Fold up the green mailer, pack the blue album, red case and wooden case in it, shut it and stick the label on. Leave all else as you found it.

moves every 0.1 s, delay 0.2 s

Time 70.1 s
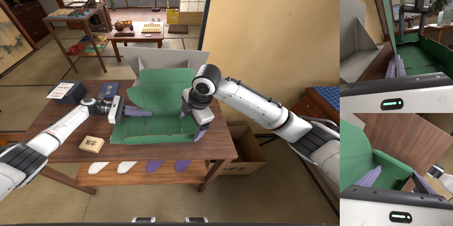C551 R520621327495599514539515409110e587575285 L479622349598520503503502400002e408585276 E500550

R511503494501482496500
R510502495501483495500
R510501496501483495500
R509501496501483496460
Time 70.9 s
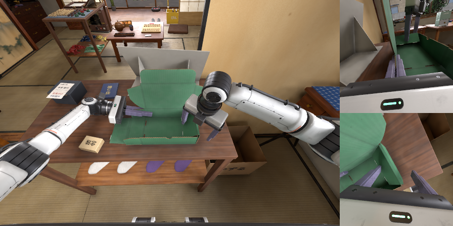C551 R527621324498598518582512443100e595571282 L480622348598520501500501400002e408585277 E500550

R502500505501484496500
R499500508501483496500
R496499509501483495500
R495499509502483495500
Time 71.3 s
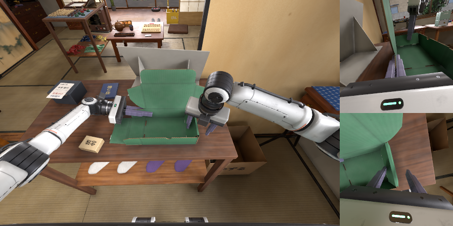C551 R528621325499598519594507467070e597568283 L480622349598520501500501400002e408585277 E500550

R495499508502483496500
R497498507501483497469
R498504508501488496500
R498514509501495495460
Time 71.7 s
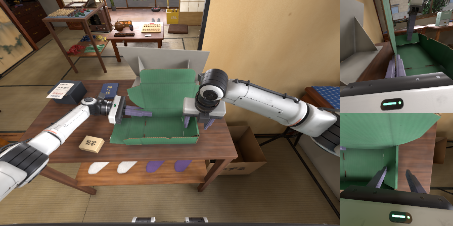C551 R526620329500598521600502493070e595566285 L479622349598520501501501400002e408585277 E500550

R498519507500499494460
R500516503500500493463
R501510501501500494500
hold
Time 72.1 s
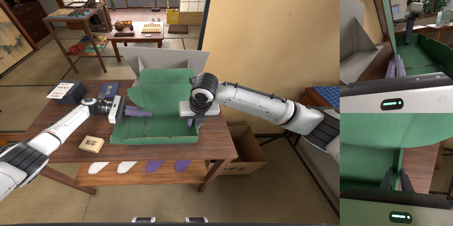C551 R525625332506597522600494501019e591566287 L479622349598521502502501400002e408585277 E500550

R499508499500501499500
R499508499500501501500
R499508499500501504490
R499508499500501506500
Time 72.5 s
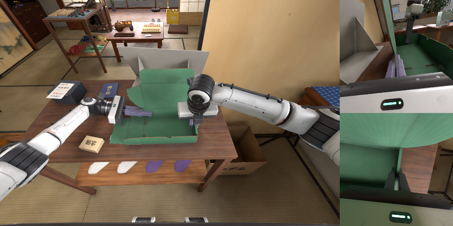C551 R526625332507597522600493501011e590567288 L479622349598520502502501400002e408585277 E500550

R499508499500501504497
hold
hold
hold
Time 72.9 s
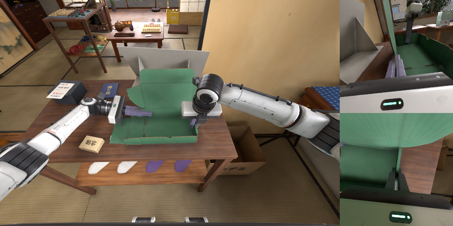C551 R526625332499597522600500502008e594567286 L479622349598520502502501400002e408585277 E500550

hold
hold
R500511499e500501499
R500515499e500502499
R500519499
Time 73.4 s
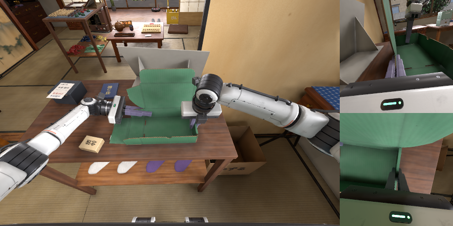C551 R526625332500597522600500502008e594567286 L479622349598520502502501400002e408585277 E500550

R500521499
R500520498
R500516498
R500510498
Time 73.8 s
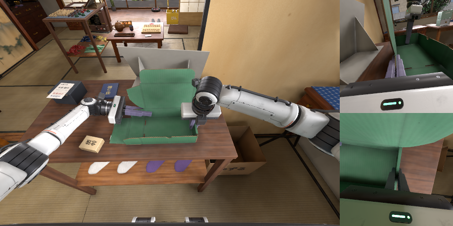C551 R526627333500597524600500502009e594567286 L479622349598520502502502400002e408585277 E500550

R500505498
R500504498
hold
hold
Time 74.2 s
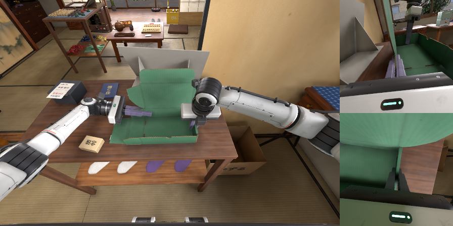C551 R526628332500597524600500502009e594567285 L479622349598520502502501400002e408585277 E500550

R500500500500500500500
hold
hold
hold
R500500501500500500521
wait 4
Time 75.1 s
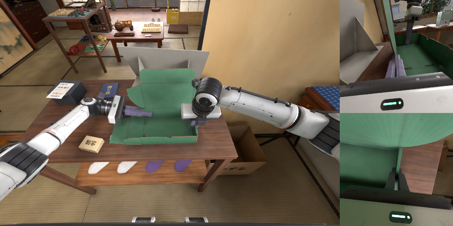C551 R526628332500597524600500502019e594567285 L479622349598520502502501400002e408585277 E500550

hold
R500499499499501500532
R500494498
R500487498499498499500
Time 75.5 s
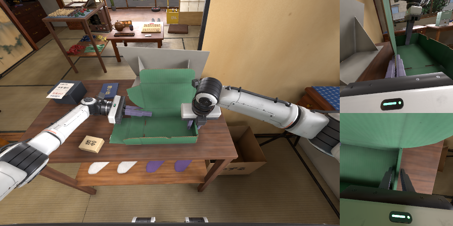C551 R526627332500597523600500501051e594567285 L479622349598520501501501400002e408585277 E500550

R500481499501492495500
R500480500502487491500
R499487500502485490500
R498493500503484490500
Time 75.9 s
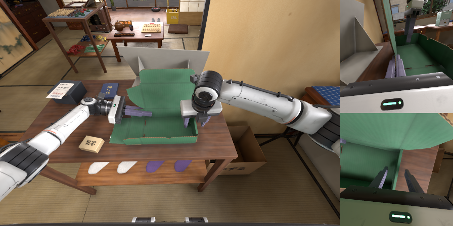C551 R526621332503597524599495509062e593565287 L479622349598520501501501400002e408585277 E500550

R498495500503484490500
R497496500502485490500
R497496500503485490500
R498497500503485491500
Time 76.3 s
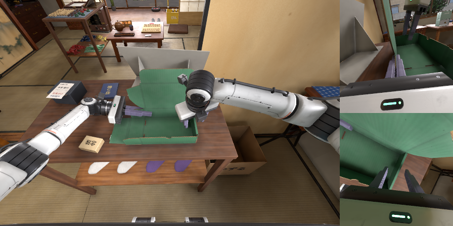C551 R525617332511595530592479532062e589561290 L479622349598520501501501400002e408585277 E500550

R498497500502485491500
R498498502502485490500
R498500503503484490500
R498501503503484491500
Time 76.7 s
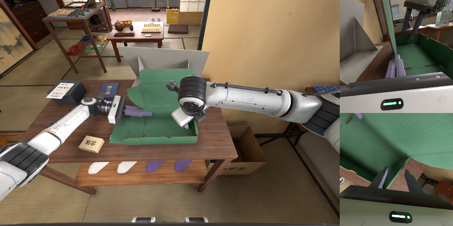C551 R524616332518591537578465551062e586558292 L479622349598520501501501400002e408585277 E500550

R498501502503485491500e495491504
R498500503503485490500
R498500503502485490500
R498500502502485491500
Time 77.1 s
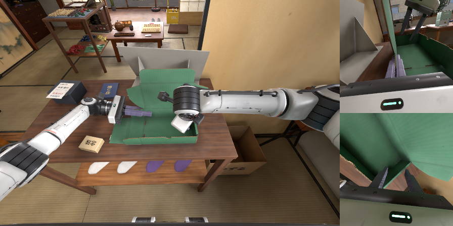C551 R523616333521586546558451565062e584555294 L479622349598520501501501400002e408585277 E500550

R498500501503485491500
R500501501502487492500
R505502501501493496500
R508504500
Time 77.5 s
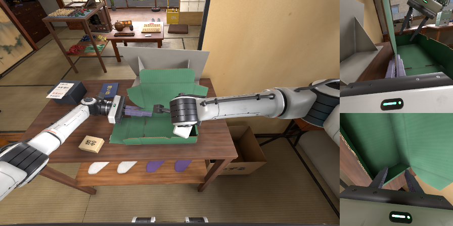C551 R522616334522581554532442575062e582551295 L479622349598520501501501400002e408585277 E500550

R506504500500500500500
R503505500
R502510500
R502514500
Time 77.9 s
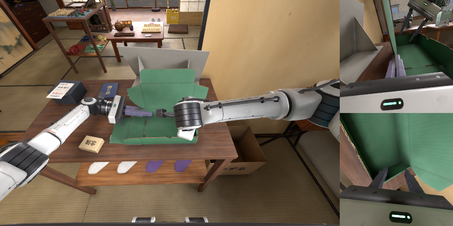C551 R524617334521581555530441575062e584552295 L479622349598520501501501400002e408585277 E500550

R502517500
R502519500
R502519500
hold
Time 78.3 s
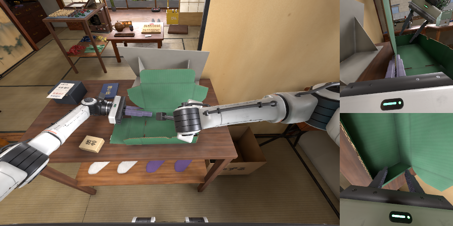C551 R524619335522578558530438573063e584553295 L479622349598520502502501400002e408585277 E500550

hold
hold
R500510499
R498502499
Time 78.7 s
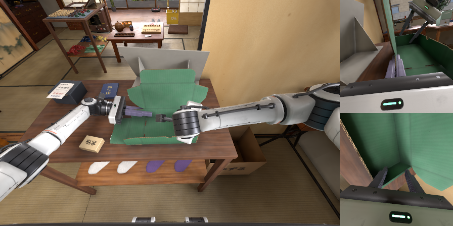C551 R524619335522577560529436571064e583554295 L479622349598520502502502400002e408585277 E500550

R496497499
R494493499496501502500
R498492501497507505500
R503495501497513508500e504498499
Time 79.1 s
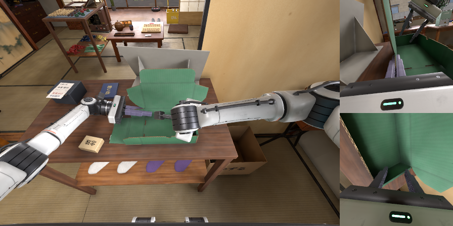C551 R523618334522580556530440574062e583553295 L479622349598520501501501400002e408585277 E500550

R505497500496515509500
R505497500497515510500
R505499500497515510500
R505499500497515510500
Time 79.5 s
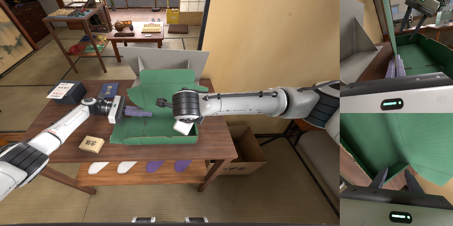C551 R524615334522585548550448569062e583553295 L479622349598520501501501400002e408585277 E500550

R503499499497516510500
R501499499497516509500
R500500499497515509500
R500501500498515510500
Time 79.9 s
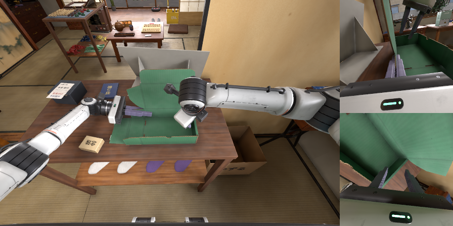C551 R526615333519590539572460557062e587555293 L479622349598520501501501400002e408585277 E500550

R500504500498515510500
R500508499497515509500
R500511498497516509500
R500514499498516510468
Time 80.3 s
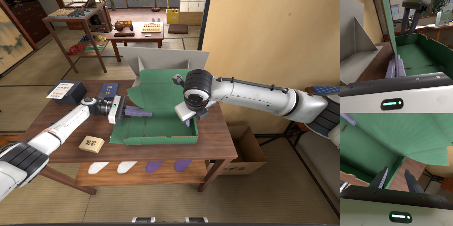C551 R526616333513594532588474539062e588558291 L479622349598520501501501400002e408585277 E500550

R500515499498515510500e509509493
R500514499497515509500
R500513498497515509500
R500512498498514509500
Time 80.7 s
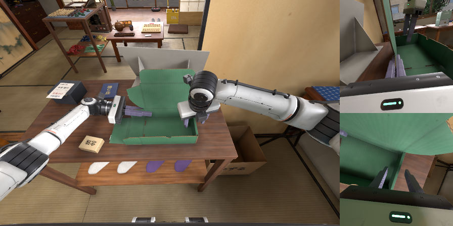C551 R526621332506596526598489517061e591562289 L479622349598520501501501400002e408585277 E500550

R500511499499509506500
R500510499
R500506500
R500503500
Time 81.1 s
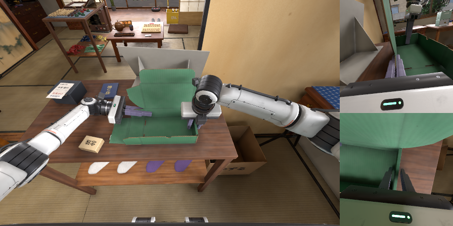C551 R526627332500597522600500500030e594567285 L479622349598520501501501400002e408585277 E500550

hold
R500500500500499500478 L500501501501500501533
R500500500
hold
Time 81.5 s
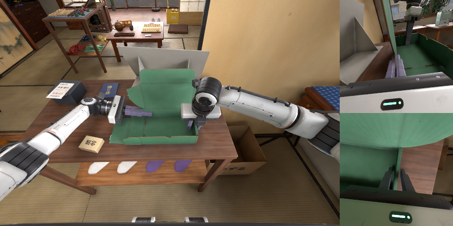C551 R526628332500597523600500500030e594567285 L479622349598520501501501400002e408585277 E500550

hold
hold
L500500500500500500500
R500500500500501500497 L497500500500500501500
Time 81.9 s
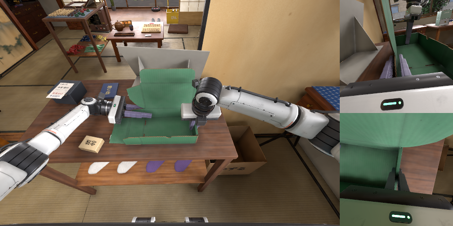C551 R526628332500597523600500501009e594567285 L479623349598521501501502400032e408585277 E500550

L482501499499500508500
L465502497499500515500
L457502496499500517500
L458503495499500517500
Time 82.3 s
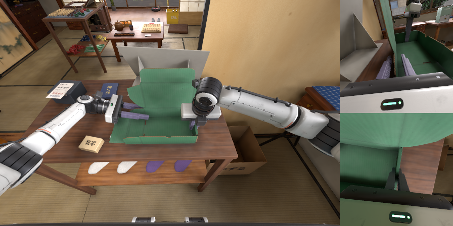C551 R526628332500597523600500500009e594567285 L473623348596529501501501400035e405584276 E500550

L473502488499500511500
L491500479
L504500474
L511499473e483500479
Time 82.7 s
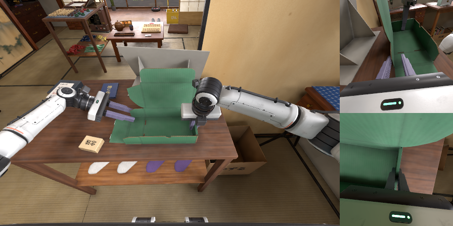C551 R526628332500597523600500500009e594567285 L459624344588547501501500400035e393577271 E500550

L519499476
L526500481
L530501488
L530500497
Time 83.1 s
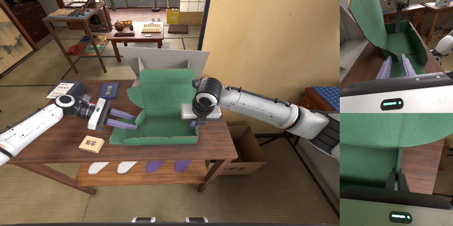C551 R526628332500597523600500501009e594567285 L467624333588547501502500400035e385579261 E500550

L528500508
L524500515
L518500518
L511500518500500500465
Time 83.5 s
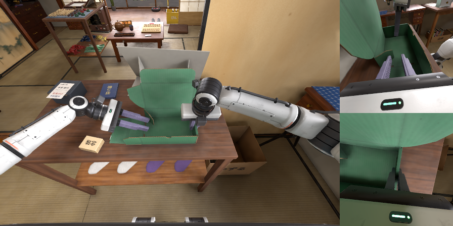C551 R526628332500597523600500500009e594567285 L478624334588547501501500400035e388581264 E500550

L505500512
L499500505
L483498497
L467495489
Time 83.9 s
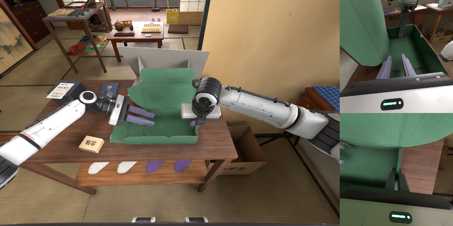C551 R526628332500597523600500500009e594567285 L482624340588547500501500400035e395582270 E500550

L464489482500500501500
L468483477499500502500
L474479471498500501500e469481475
L478479466498501501500
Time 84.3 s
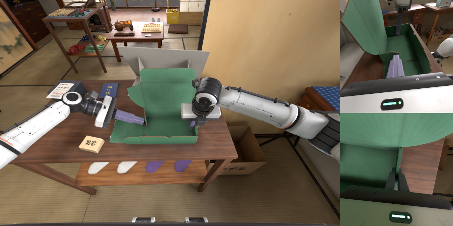C551 R526628332500597523600500500009e594567285 L469620334588548501501500400000e388579264 E500550

L481483463
L484490461
L487504460
L492517465500500499500
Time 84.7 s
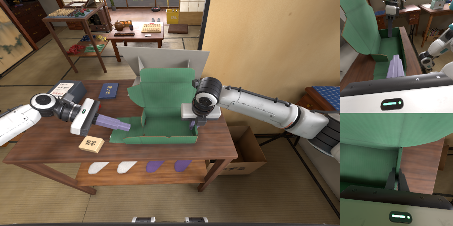C551 R526628332500597523600500500009e594567285 L458612317587550500501498400000e372568248 E500550

L504527477501500498500
L513531491502501497500
L509520508
L501506522
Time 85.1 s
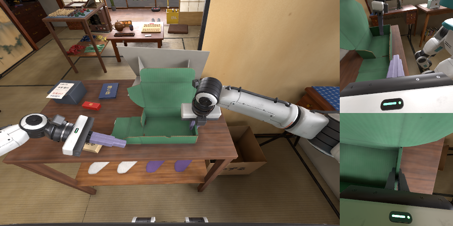C551 R526628332500597523600500500009e594567285 L458621307588548501501499400000e369566240 E500550

L502500528
L509500529
L518499527
L525499524
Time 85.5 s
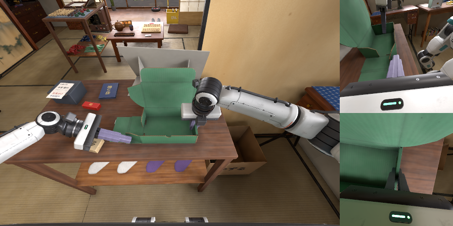C551 R526628332500597523600500500009e594567285 L461624316588547500500500400000e374573246 E500550

L528499518e514506519
L529499510
L528500498500499500500
L526500488
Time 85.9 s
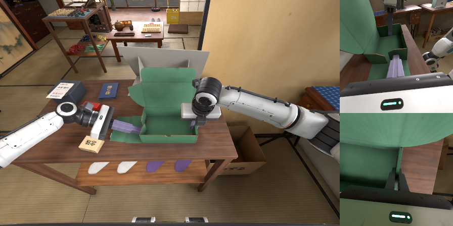C551 R526628332500597523600500499009e594567285 L471624325588547500500500400000e381578256 E500550

L519501482
L512501482
L506501487
L499500495
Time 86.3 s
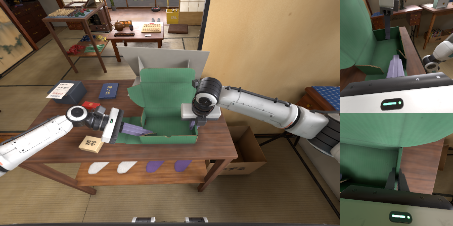C551 R526628332500597523600500500009e594567285 L481624319588547501501500400000e383580256 E500550

L483498505
L469497513
L477497511
L492499504
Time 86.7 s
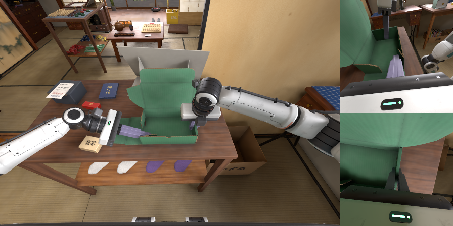C551 R525628332500597523600500501009e594567285 L477623319588547501501500400000e381579254 E500550

hold
hold
L480500502501501501500
L459501504502502503500
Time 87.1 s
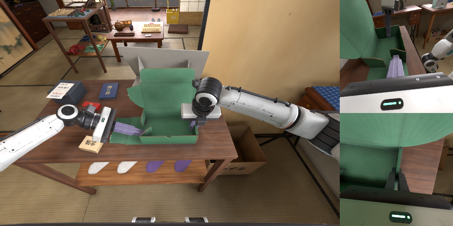C551 R526628332500597523600500501009e594567285 L473623321588547501501500400000e380578254 E500550

L451501507502503503500
R500500500500500500500 L452501511502503503500
R500500500500500502500 L453503514503504504500
R500500500500500504500 L454505515503504504500
